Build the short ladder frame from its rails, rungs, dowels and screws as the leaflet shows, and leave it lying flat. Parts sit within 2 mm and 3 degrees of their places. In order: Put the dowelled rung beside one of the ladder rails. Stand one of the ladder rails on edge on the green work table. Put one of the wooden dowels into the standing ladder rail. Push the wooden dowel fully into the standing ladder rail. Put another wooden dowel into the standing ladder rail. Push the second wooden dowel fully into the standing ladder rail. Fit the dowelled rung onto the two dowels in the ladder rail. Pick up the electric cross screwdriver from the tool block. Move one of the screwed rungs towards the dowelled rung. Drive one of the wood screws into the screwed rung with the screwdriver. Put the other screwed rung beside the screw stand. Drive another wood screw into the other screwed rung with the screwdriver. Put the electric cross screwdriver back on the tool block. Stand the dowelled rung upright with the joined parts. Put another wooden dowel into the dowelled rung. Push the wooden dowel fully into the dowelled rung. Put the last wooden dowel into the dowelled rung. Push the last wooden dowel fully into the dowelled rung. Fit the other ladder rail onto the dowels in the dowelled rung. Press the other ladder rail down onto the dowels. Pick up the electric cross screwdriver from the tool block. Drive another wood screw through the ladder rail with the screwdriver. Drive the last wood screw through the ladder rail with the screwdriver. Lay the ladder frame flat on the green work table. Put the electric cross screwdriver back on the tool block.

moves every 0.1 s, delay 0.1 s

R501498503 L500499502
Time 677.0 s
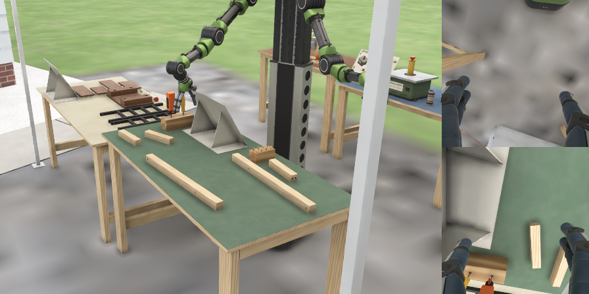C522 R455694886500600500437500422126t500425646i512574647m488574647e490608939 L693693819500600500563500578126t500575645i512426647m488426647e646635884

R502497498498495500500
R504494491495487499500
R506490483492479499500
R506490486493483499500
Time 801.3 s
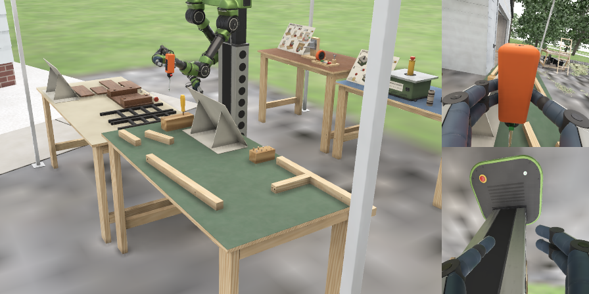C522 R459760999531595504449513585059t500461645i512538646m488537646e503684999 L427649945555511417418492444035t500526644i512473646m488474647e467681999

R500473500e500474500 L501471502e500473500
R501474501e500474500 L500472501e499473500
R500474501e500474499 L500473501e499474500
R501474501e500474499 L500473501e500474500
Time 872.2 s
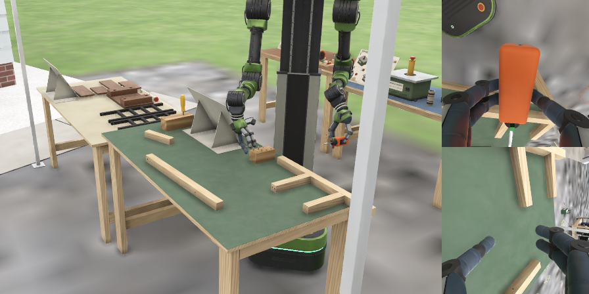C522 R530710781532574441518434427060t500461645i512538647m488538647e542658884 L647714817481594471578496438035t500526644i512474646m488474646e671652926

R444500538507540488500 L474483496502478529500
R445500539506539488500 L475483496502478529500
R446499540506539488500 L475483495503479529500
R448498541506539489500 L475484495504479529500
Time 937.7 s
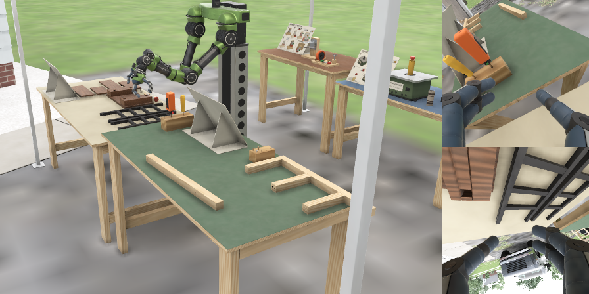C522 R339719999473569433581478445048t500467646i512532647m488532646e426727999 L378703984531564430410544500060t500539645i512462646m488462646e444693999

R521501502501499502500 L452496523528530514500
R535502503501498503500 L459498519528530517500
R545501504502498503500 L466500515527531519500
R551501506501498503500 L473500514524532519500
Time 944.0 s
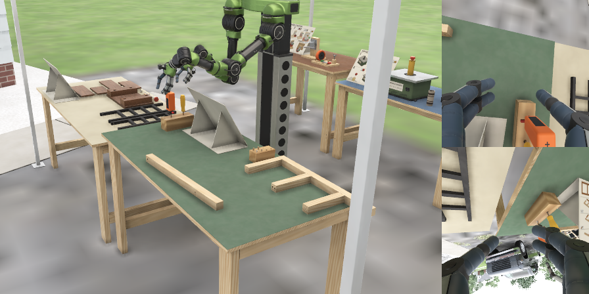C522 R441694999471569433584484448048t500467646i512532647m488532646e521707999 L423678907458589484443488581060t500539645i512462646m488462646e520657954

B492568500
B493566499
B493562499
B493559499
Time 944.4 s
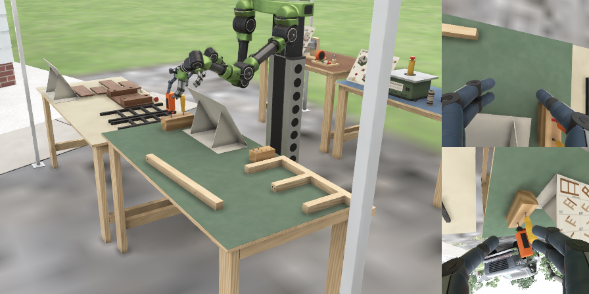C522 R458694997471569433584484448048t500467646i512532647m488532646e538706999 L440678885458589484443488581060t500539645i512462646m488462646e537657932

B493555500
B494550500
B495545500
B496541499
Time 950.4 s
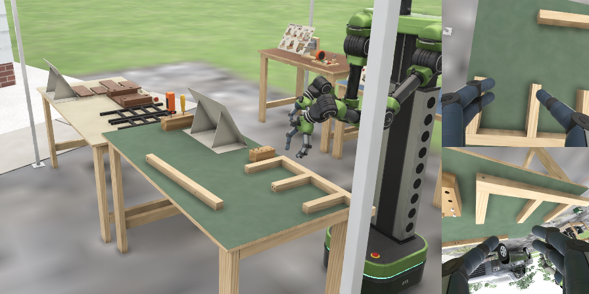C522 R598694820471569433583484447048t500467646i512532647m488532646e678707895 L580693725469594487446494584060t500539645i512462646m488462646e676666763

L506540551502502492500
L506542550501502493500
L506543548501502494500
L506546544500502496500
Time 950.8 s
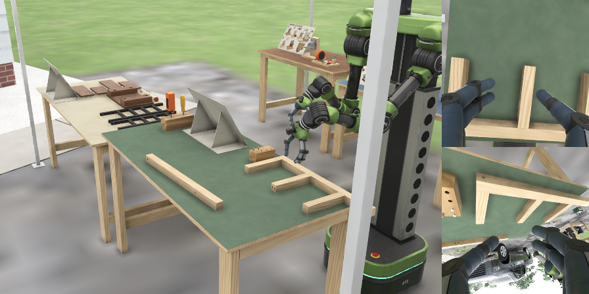C522 R598694820471569433583484447048t500467646i512532647m488532646e678707895 L581708742477597489447497585060t500539645i512462646m488462646e678674772

L506547538499502497500
L505544528498501500500
L504537519497501501500
L502524510
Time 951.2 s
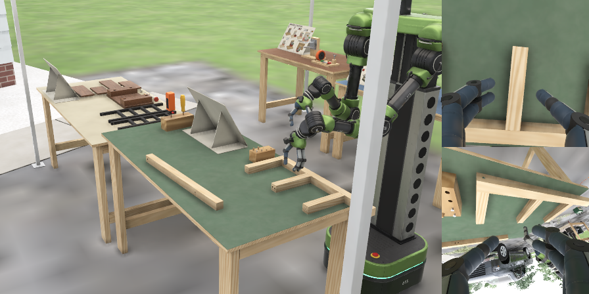C522 R598694820471569433583484447048t500467646i512532647m488532646e678707895 L583723753479597488449500586060t500539645i512462646m488462646e682681780

hold
hold
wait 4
L501498500
hold
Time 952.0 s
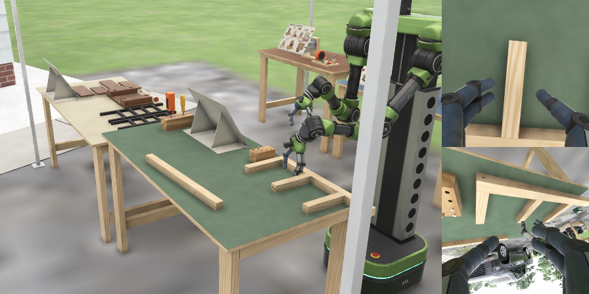C522 R598694820471569433583484447048t500467646i512532647m488532646e678706895 L583726754478597487449500586060t500539645i512462646m488462646e683682780

hold
L499511498
L497523496500499501500
L495533495
L493534495
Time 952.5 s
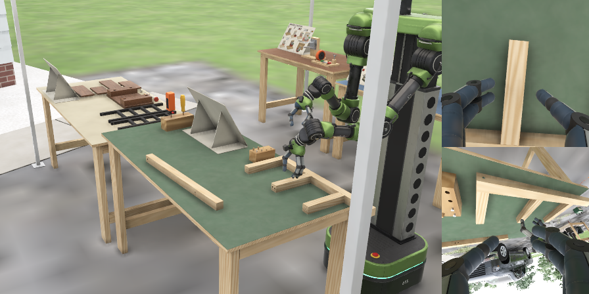C522 R598694820471569433583484447048t500467646i512532647m488532646e678707895 L582732753478597487448500586060t500539645i512462646m488462646e682682780

L494529496
L496523497
L498513499
hold
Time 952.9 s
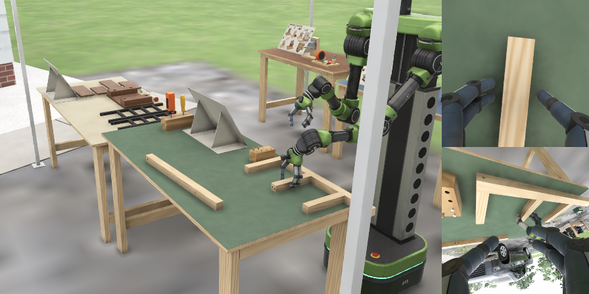C522 R598694820471569433583484447048t500467646i512532647m488532646e678707895 L580741752478597487448500586060t500539645i512462646m488462646e680679779

hold
Lt500496500i500504500m500504500
Lt500495500i500505500m500505500
Li500505500m500505500
Lt500495500i500505500m500505500
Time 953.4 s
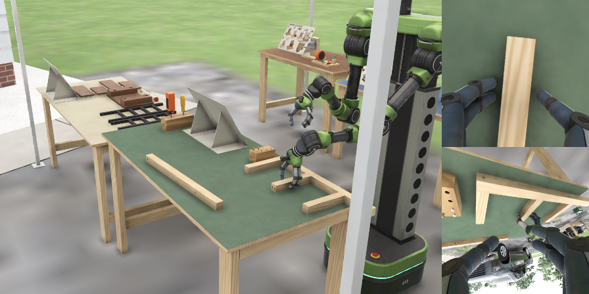C522 R598694820471569433583484447048t500467646i512532647m488532646e678707895 L579742752477597487448500586053t500536645i512466646m488466646e680679779

Lt500495500i500505500m500505500
Li500505500m500505500
Lt500496500i500505500m500505500
Lt500496500i500505500m500505500
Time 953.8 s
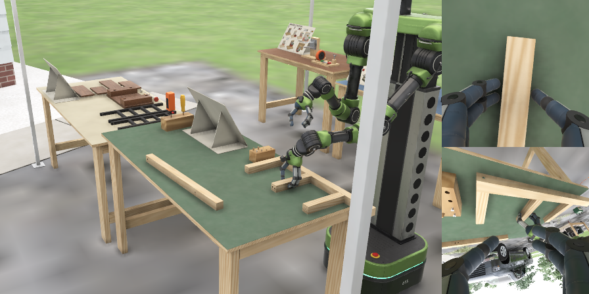C522 R598694820471569433583484447048t500467646i512532647m488532646e678706895 L579742752477597487448500586042t500531645i512471646m488471646e680679779

Lt500496500i500505500m500505500
Lt500496500i500505500m500505500
Lt500496500i500505500m500505500
Lt500500501i500501500m500501500
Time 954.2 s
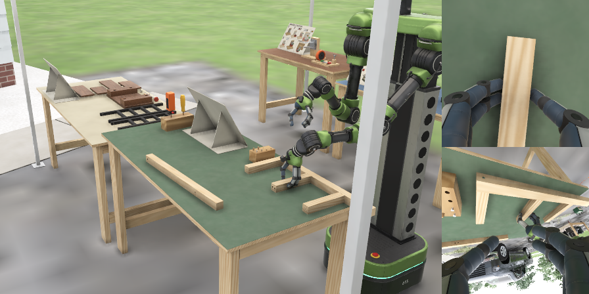C522 R598694820471569433583484447048t500467646i512532647m488532646e678706895 L579741752478597487448500586033t500527646i512476647m488476647e680679779

Lt500487496i500510497m500510497
L501500501t500473488i500521492m500521492
Lt500464481i500529488m500529488
Lt500466482
Li500529488m500530488
hold
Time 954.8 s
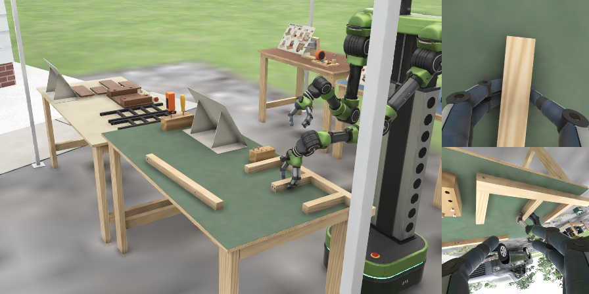C522 R598694820471569433583484447048t500467646i512532647m488532646e678707895 L579742752478597486448500586029t500523644i512477646m488477646e680679779

hold
L499490498497500506500
L497480495493500512500
L497469494489499519500
L498463495487499523500
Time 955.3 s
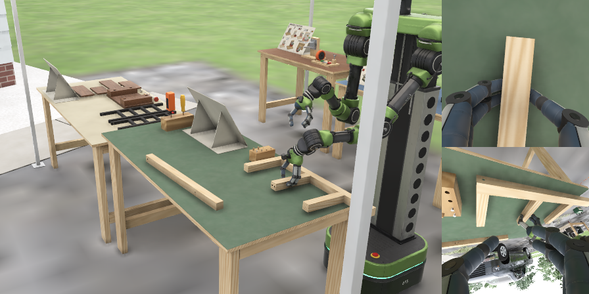C522 R598695820471569433583484447048t500467646i512532647m488532646e678707895 L578737750468592480448501585029t500523644i512477646m488477646e685684781

L502461498486499525500
L505461500485500526500
L509464502485500526500
L513468505485500526500
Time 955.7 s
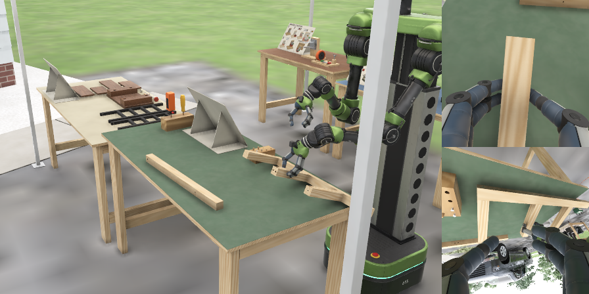C522 R598694820471569433583484447048t500467646i512532647m488532646e678707895 L578724749443574464447500585029t500523644i512477646m488477646e699695788

L517471508485500526500
L520474511485499525500
L523477513485499525500
L525479514485500526500
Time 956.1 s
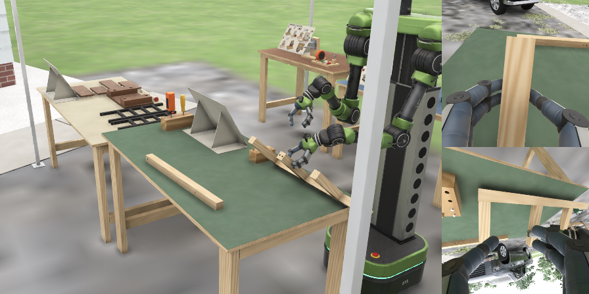C522 R598694820471569433583484447048t500467646i512532647m488532646e678707895 L584714752425546452446500584029t500523644i512477646m488477646e715703795

L528483516485500526500
L529486517485500526500
L530491518485500524500
L530494517486500523500
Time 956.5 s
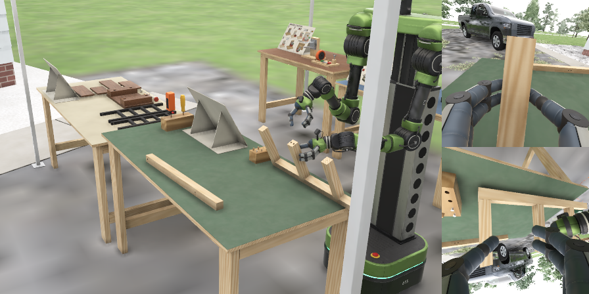C522 R598694820471569433583484447048t500467646i512532647m488532646e678706895 L593709758416512447446499584029t500523644i512477646m488477646e731706802

L527497515487500519500
L522499512490500516500
L518500510492500513500
L516500509493500512500
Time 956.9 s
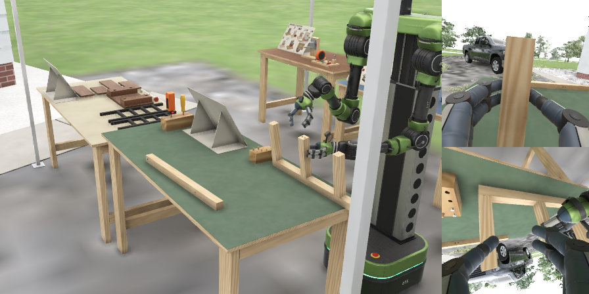C522 R598694820471569433583484447048t500467646i512532647m488532646e678706895 L601708763416488446446500584029t500523644i512477646m488477646e739707805

L515501509493500511500
L514501508494500510500
L510500505495500507500
hold
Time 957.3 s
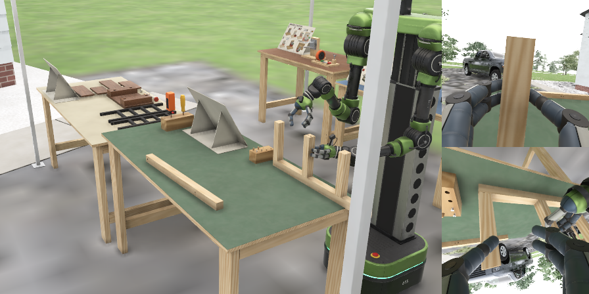C522 R598694820471569433583484447048t500467646i512532647m488532646e678706895 L606708766419475448446499584029t500523644i512477646m488477646e742707806

L502499501499500501500
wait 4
Lt500481493i500517494m500518494
Lt500498500i500502500m500502500
Lt500501500i500499500m500499500
Lt500502500i500498500m500497500
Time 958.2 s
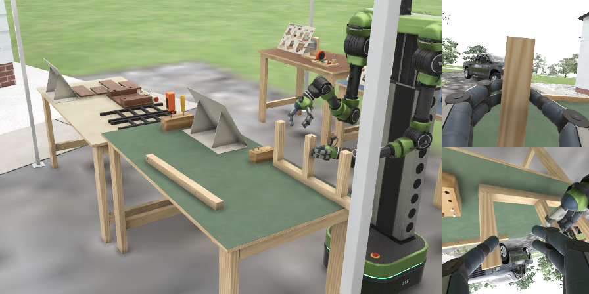C522 R598694820471569433583484447048t500467646i512532647m488532646e678706895 L606708766419474448446500584033t500526645i512475647m488475647e742707806

Lt500503500i500497500m500497500
Lt500507500i500492500m500492500
Lt500513501i500488500m500488500
Lt500510501
hold
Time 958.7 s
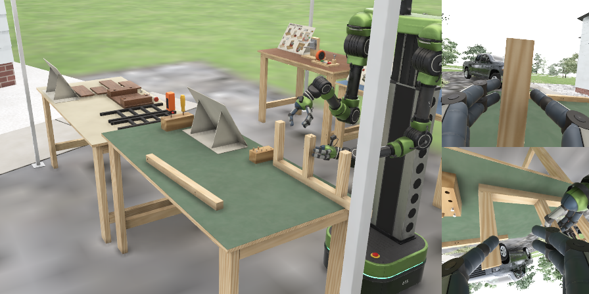C522 R598694820471569433583484447048t500467646i512532647m488532646e678706895 L606708766419474448446500584052t500535645i512466647m488466647e742707806

Lt500502500
hold
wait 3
R500506510502498502500t500508500i500492500m500493500
R497513521504496505500t500512500i500487500m500488500
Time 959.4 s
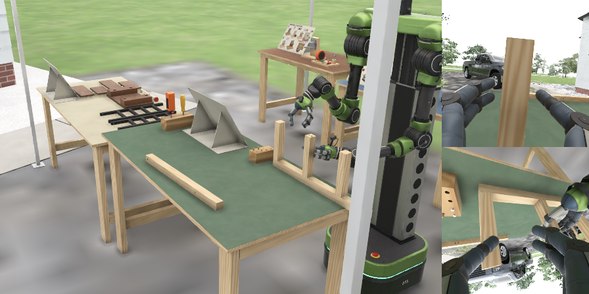C522 R598694820471569433583484447048t500467646i512532647m488532646e679707895 L606708766419474448446500584059t500539645i512462647m488462647e742707806

R487519532506495506500t500513500i500487500m500488501
R474521537508495506500t500511499i500488499m500488500
R459520533509497503500t500506500i500494500m500495500
R448517526510500500500t500501499i500498499
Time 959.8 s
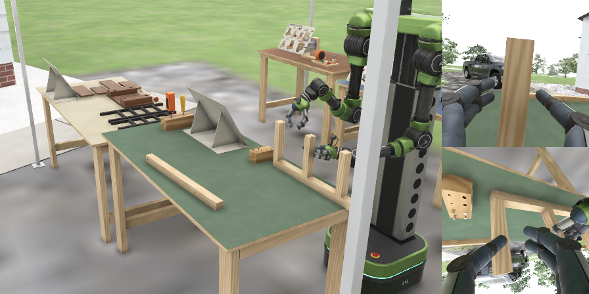C522 R592701830471572437587493452019t500482645i512517647m488518647e682707899 L606708766419474448446500584059t500539645i512462647m488462647e742707806

R442515517510502496500t500507497i500494498m500494498
R439515511510504492500t500501500i500498500m500497500
R439516505511504488500t500506498i500495498m500495498
R440518501512505485500t500512495i500490496m500490496 L504500501
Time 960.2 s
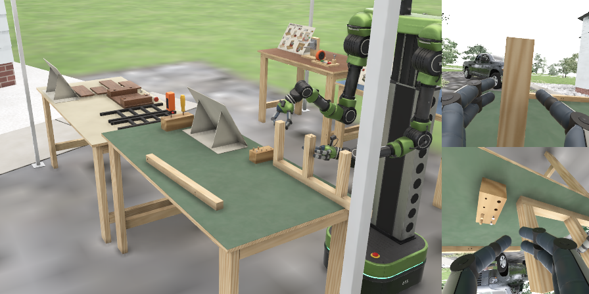C522 R572707836474580446586494449011t500486644i512513646m488514646e665704890 L606708766419474448446500584059t500539645i512462647m488462647e742707806

R444525494515505481500t500498502i500502501m500501501 L513502507
R451530489518506478500t500494503m500504502 L523506513
R465532486518505479500i500506503 L530508519
R480529487517503483500 L531509519
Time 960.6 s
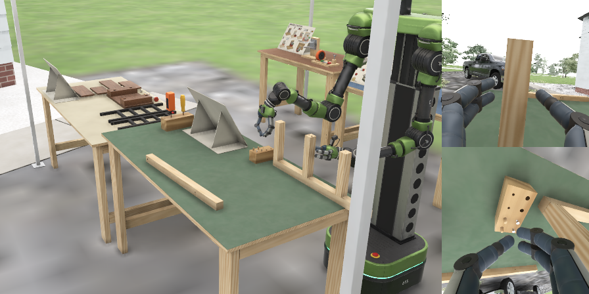C522 R553717834492593463580484443010t500486645i512513646m488513646e641694878 L610710769419474448446500584059t500539645i512462647m488462647e748707808

R493520491511502489500 L523506514
hold
hold
L501499500
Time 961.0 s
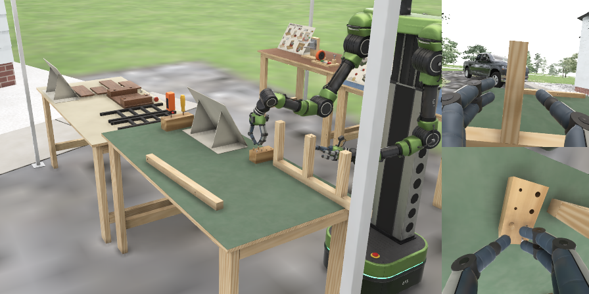C522 R550724831503597475577481439013t500485645i512514647m488514646e635689874 L617712773419474448446500584059t500539645i512462647m488462647e753706809

hold
L501499500
R501503501
R501507501
R501510501
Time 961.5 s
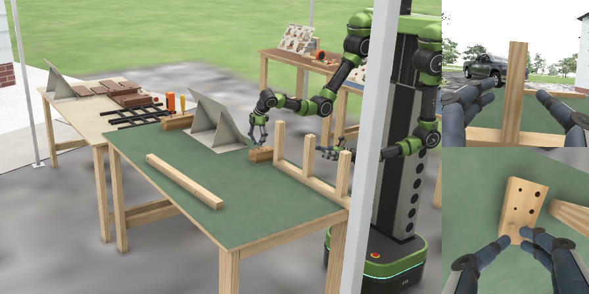C522 R550724831503597475577482438013t500485645i512514647m488514646e635689874 L617712773419474448446500584059t500539645i512462647m488462647e753706809

R501511501
R501510500
R501509500
R501506500
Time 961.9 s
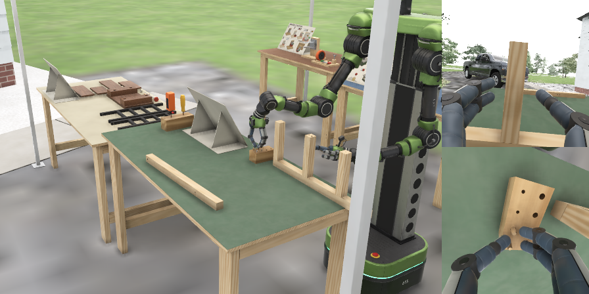C522 R550728831503597475577482438013t500485645i512514647m488514646e636689874 L617712773419474448446500584059t500539645i512462647m488462647e753706809

hold
hold
Rt500503500i500495500m500496500
Rt500504500
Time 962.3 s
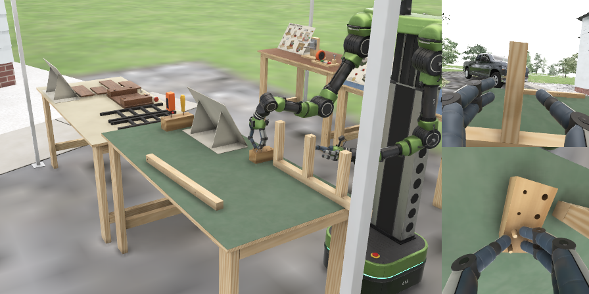C522 R550729831503597475577482438011t500486645i512513647m488514647e636690874 L617712773419474448446500584059t500539645i512462647m488462647e753706809

Ri500494500m500495500
Rt500504501i500494500m500495500
Rt500503501i500494500m500495500
Rt500498500i500499499m500495500
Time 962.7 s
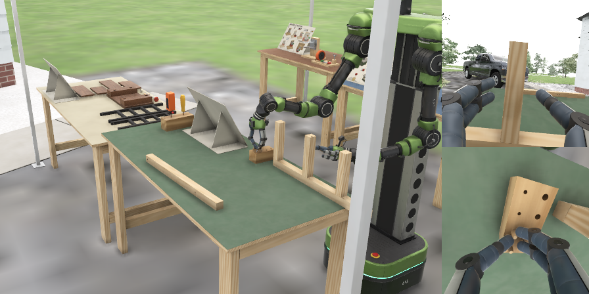C522 R550729831503597475577482438001t500490646i512508648m488508647e636690874 L617712773419474448446500584059t500539645i512462647m488462647e753706809

Rt500502499i500496498m500499499
Rt500506497i500494497m500498498
Rt500510496i500491496m500496497
hold
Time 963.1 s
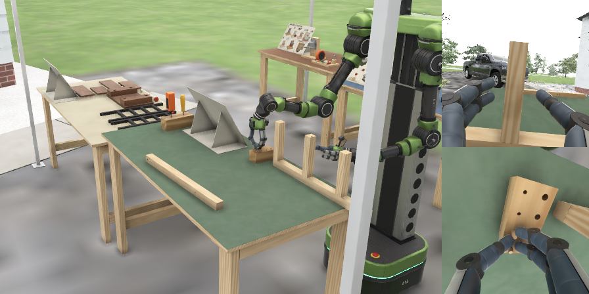C522 R550730831503597475577482438000t500492644i512508647m488504645e636690874 L617712773419474448446500584059t500539645i512462647m488462647e753706809

Rt500507497i500490496
hold
hold
R501493500
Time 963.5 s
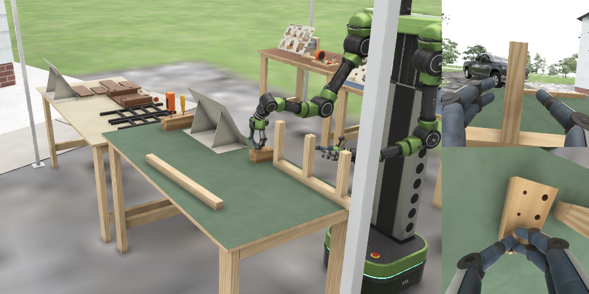C522 R550730831503597475577482438000t500492644i512508647m488503644e636690874 L617712773419474448446500584059t500539645i512462647m488462647e753706809

R501488500
R501483500500500501500t500505498i500491496m500499500
R501482501t500502499i500493497m500502501
R501487501t500501500i500494498
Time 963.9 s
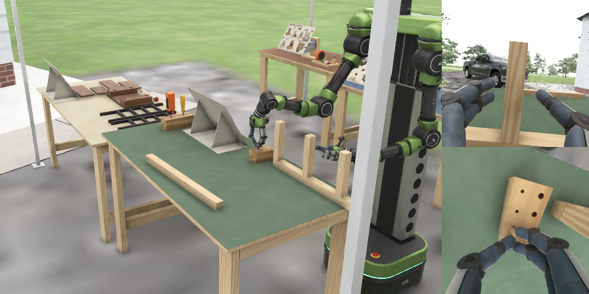C522 R550725831503597475577482438000t500492644i512508647m488503644e636689874 L617712773419474448446500584059t500539645i512462647m488462647e753706809

hold
hold
hold
R499489492499498499500
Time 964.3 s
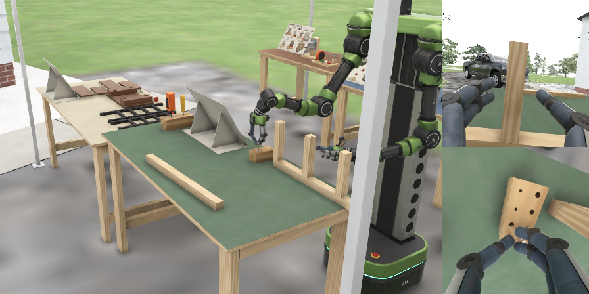C522 R550724831503597475577482438000t500490645i512508647m488504645e635689874 L617712773419474448446500584059t500539645i512462647m488462647e753706809

R496478482498496499500
R495464470496492499500
R496456462495489499500
R500450456495487499500
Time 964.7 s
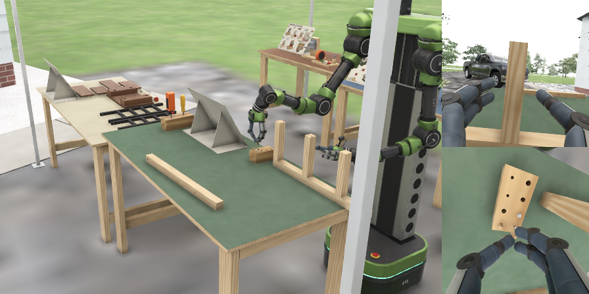C522 R548714823506596472581479445000t500490645i512508647m488505645e631684869 L617712773419474448446500584059t500539645i512462647m488462647e753706809

R504449454495486499500
R508450452495484500500
R512451452495483500500
R516453451496482501500
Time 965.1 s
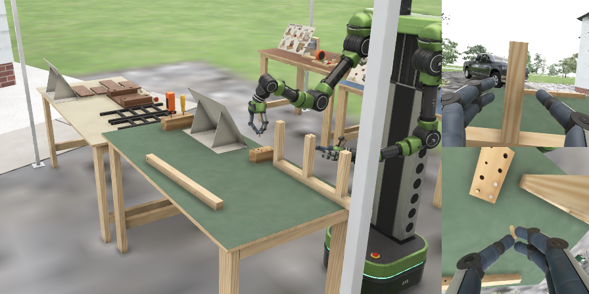C522 R550697806512594468589476462000t500490645i512508647m488505645e625675861 L617712773419474448446500584059t500539645i512462647m488462647e753706809

R520455451496482501500
R525457451497481502500
R529460451497480502500
R534463451498479503500
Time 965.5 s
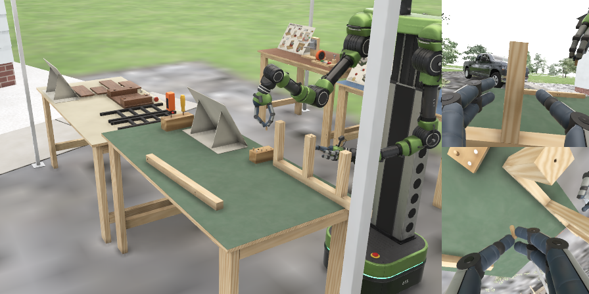C522 R559682789518593468596477484000t500490645i512508647m488505645e624667852 L617712773419474448446500584059t500539645i512462647m488462647e753706809

R537466451498479503500
R541470452499479503500
R544474453500479503500
R548481454501479504500
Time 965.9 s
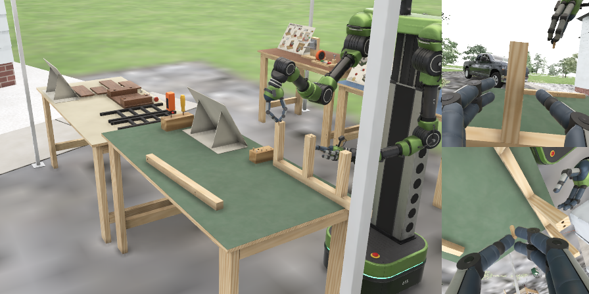C522 R572671772522594473598480509000t500490645i512508647m488505645e628661842 L617712773419474448446500584059t500539645i512462647m488462647e753706809

R552488456502480504500
R554500460504481503500
R554510465506484503500
R545520475507488502500
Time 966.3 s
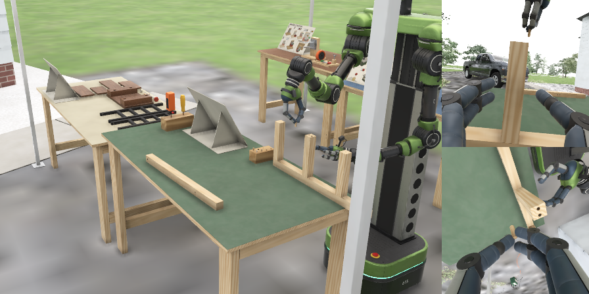C522 R590670758523596482594483531000t500490645i512508647m488505645e637659833 L617712773419474448446500584059t500539645i512462647m488462647e753706809

R535523485507492501500
R520518494
hold
hold
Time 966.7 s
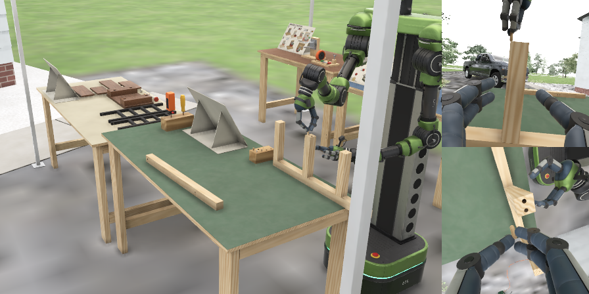C522 R600677754523597490591482536000t500490645i512508647m488505645e642661831 L617712773419474448446500584059t500539645i512462647m488462647e753706809

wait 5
R500499502
hold
hold
R508500511500500501500
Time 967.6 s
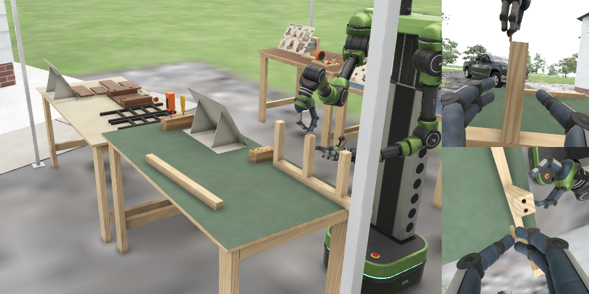C522 R599677754523597490592482536000t500490645i512508647m488505645e642661831 L617712773419474448446500584059t500539645i512462647m488462647e753706809

R514501519
R517504523499500501500
R515505520t500504498
R509505513t500505498
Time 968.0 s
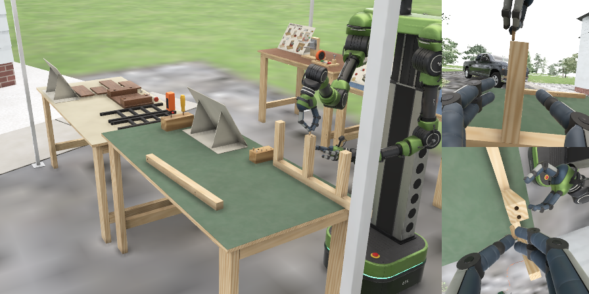C522 R603677760522597489592483536000t500490645i512508647m488505645e645668835 L617712773419474448446500584059t500539645i512462647m488462647e753706809

Ri500494497
Ri500493497m500499500
hold
R501499501
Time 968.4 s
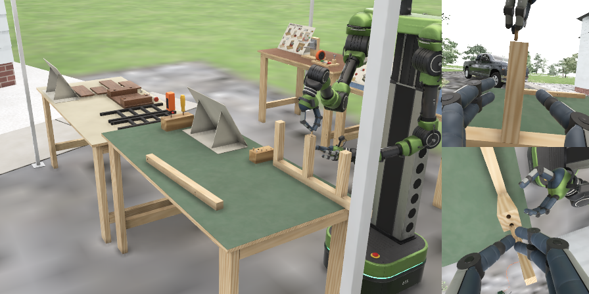C522 R605679762522597489592483536000t500491645i512508647m488504645e646670836 L617712773419474448446500584059t500539645i512462647m488462647e753706809

hold
R502501501502500501500
R502503500504500501500
R502504499505500501500
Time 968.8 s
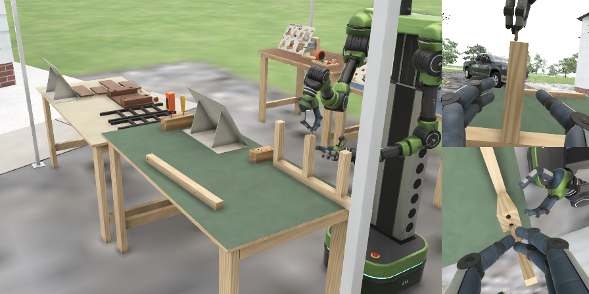C522 R605679762521597491592483536000t500491645i512508647m488504645e646670835 L617712773419474448446500584059t500539645i512462647m488462647e753706809

R501504499504500501500
R501505500
R501505501
R501504501
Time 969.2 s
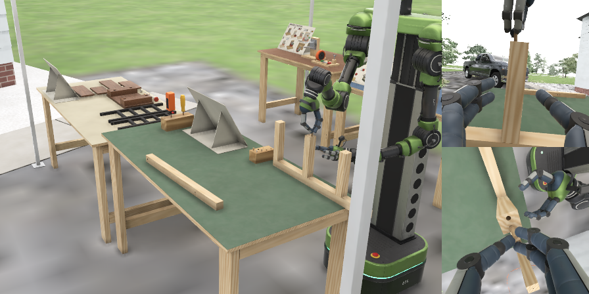C522 R605681761521598494592483535000t500491645i512508647m488504645e647669834 L617712773419474448446500584059t500539645i512462647m488462647e753706809

hold
Ri500492497
R501500501t500506498m500499500
Rt500507497i500491496m500498499
Ri500490496m500497499
R501501501
R501502501t500505498i500492497m500499499
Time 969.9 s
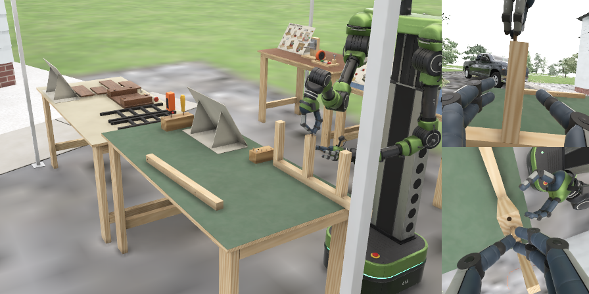C522 R605682761520598494592483535000t500492644i512508647m488502644e647669834 L617712773419474448446500584059t500539645i512462647m488462647e753706809

Rt500502499i500497499m500501500
Rt500499500i500501500
Rt500498500i500502500m500503500
Rt500496500i500503500m500504500
Rt500496500i500504500m500505501
Rt500494500i500505499m500507501
